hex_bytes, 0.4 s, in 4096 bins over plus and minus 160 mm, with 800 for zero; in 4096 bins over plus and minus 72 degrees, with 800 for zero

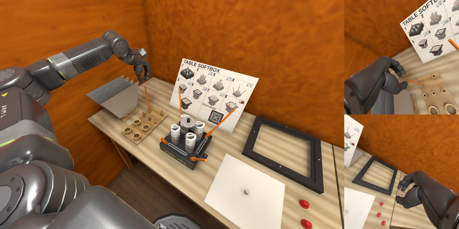R 439 253 145, 0 100 0, 72 0 70, 20, tips 15 29 124, 24 64 125, 6 64 125, -10 40 66, -21 40 59. L -149 353 605, 0 100 -1, -42 -1 -91, 20, tips 15 -29 124, 23 -64 125, 6 -64 125, -10 -40 66, -21 -39 60. Base. Head 30 43. Camera 1395, -1 71 71, 100 2 0

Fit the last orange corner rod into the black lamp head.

7FE803802800800800CB18008008008008008008008008008008008008008008007E6802A0380E7FD810CB3800800800800800800800800800800800800800800800800800800800800
